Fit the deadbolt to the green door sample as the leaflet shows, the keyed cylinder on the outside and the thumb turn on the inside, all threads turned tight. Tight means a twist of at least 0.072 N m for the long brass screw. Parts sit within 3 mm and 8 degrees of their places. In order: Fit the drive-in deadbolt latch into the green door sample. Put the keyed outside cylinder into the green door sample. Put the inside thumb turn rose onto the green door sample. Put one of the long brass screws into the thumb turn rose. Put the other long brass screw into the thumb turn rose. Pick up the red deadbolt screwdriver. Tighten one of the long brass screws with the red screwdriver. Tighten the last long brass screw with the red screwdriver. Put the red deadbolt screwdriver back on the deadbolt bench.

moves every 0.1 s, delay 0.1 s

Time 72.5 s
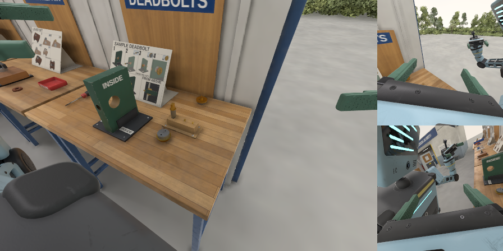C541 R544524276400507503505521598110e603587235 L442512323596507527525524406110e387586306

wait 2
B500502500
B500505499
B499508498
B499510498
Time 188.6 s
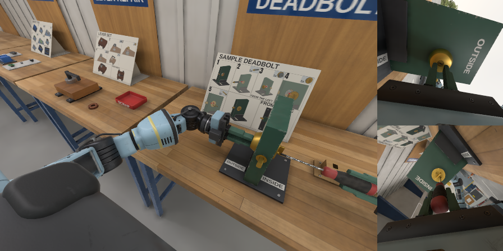C541 R596589302417501555475589461029e605605206 L548588335584500446500400499015e436593324

R501500499551500469500
R501500500551500469500
R501501500551501469500
R501501499551501469500
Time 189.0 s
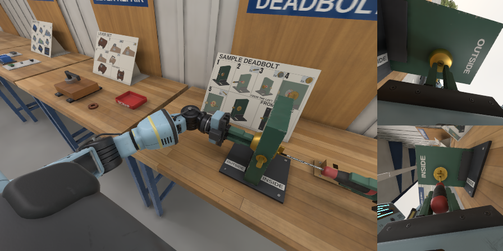C541 R596589302417498555527586543029e599609210 L548588334584500446500400499015e436593324

R501500499550500469500e491504509
R501500499550500469500
R501500500550500469500
R501500500550500469500
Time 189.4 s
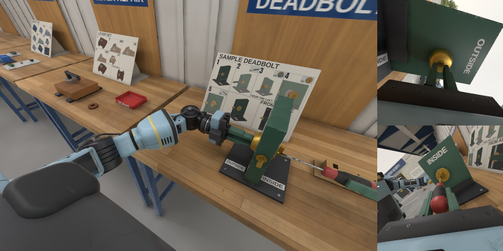C541 R596589302416498554552526582029e596610213 L548588334584500446500400499015e436593324

R501500499551500469500e493501509
R501500499551501469500
R501501500550501469500
R501501500547500471500
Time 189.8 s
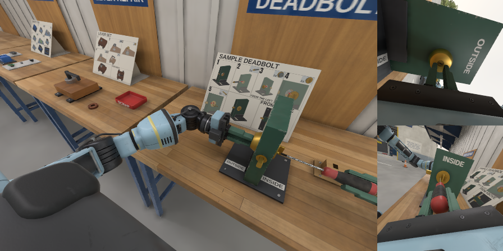C541 R596589302415498553544441568029e594610216 L548588334584500446500400499015e436593324

R501500499530500482500
hold
R501500500501500499500
hold
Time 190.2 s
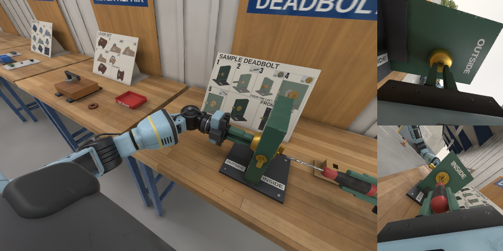C541 R596589302415499552527413542029e593610217 L548588334584500446500400499015e436593324

hold
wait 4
R500501500
R498501501
R496500502
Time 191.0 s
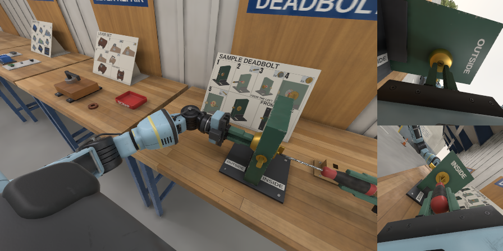C541 R595589302415499552527413542029e593610217 L548588334584500446500400499015e436593324

R495500503497500503500e494502504
R496500502479500513500e496502502
R497500502460499525500
R497501502452499530500
